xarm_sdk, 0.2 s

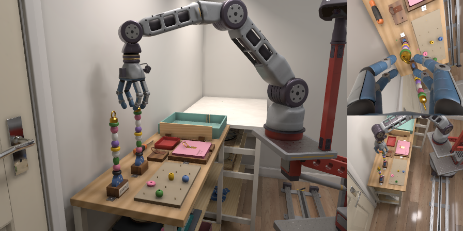R 949 145 1047, 0 0 -100, -73 68 0, 36, tips 18 -26 147, 18 26 147, -18 26 146, -18 -26 147. Base. Camera 899 1131 1243, -9 -97 -24, -100 10 -1
arm.set_servo_cartesian([948.7, 145.4, 1047.3, 179.9, 0.1, -133.1])
arm.set_gripper_position(242)
arm.move_thumb(18.4, -25.7, 147.0)
arm.move_index(18.4, 26.1, 147.1)
arm.move_middle(-18.4, 26.0, 146.4)
arm.move_ring(-18.4, -25.6, 146.5)
base.move(0.0, 0.0, 0.0)

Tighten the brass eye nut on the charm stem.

arm.set_servo_cartesian([941.1, 150.6, 1048.3, 179.9, 0.1, -105.1])
arm.set_gripper_position(239)
arm.move_index(18.4, 26.6, 147.2)
arm.move_middle(-18.4, 25.5, 146.3)
arm.move_ring(-18.4, -25.9, 146.6)
base.move(0.1, 0.1, 0.0)
